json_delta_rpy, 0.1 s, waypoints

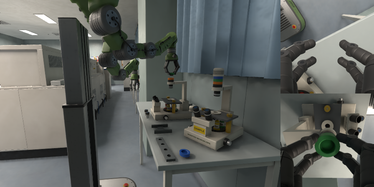R 524 180 1153, 2 0 -100, -100 -1 -2, 28, tips 19 -21 146, 18 23 146, -18 19 146, -18 -17 145. L 260 514 991, 0 0 -100, 49 87 0, 42, tips 19 29 146, 18 -29 146, -18 -29 146, -18 29 147. Base. Camera 164 -934 1195, 10 98 -17, 99 -10 -2

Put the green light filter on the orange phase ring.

{"right": {"position": {"x": -1.6, "y": 13.9, "z": -8.7}, "rotation": {"roll": 0.3, "pitch": 0.1, "yaw": -0.7}, "grip": 0.11, "thumb": {"thumb_x": -0.7, "thumb_y": 16.4, "thumb_z": -6.4}, "index": {"index_x": 1.0, "index_y": -22.9, "index_z": -8.9}, "middle": {"middle_x": 1.0, "middle_y": -19.2, "middle_z": -8.0}, "ring": {"ring_x": 1.0, "ring_y": 17.0, "ring_z": -7.0}}, "left": {"position": {"x": -0.5, "y": -0.9, "z": 0.3}, "rotation": {"roll": 0.4, "pitch": -0.3, "yaw": 0.2}, "thumb": {"thumb_x": 0.0, "thumb_y": 0.5, "thumb_z": -0.5}, "index": {"index_x": 0.0, "index_y": -0.5, "index_z": 0.0}, "middle": {"middle_x": 0.0, "middle_y": -0.3, "middle_z": 0.1}, "ring": {"ring_x": 0.0, "ring_y": 0.2, "ring_z": -0.5}}, "base": {"forward": 0.1, "left": -0.1, "turn_left": 0.0}}
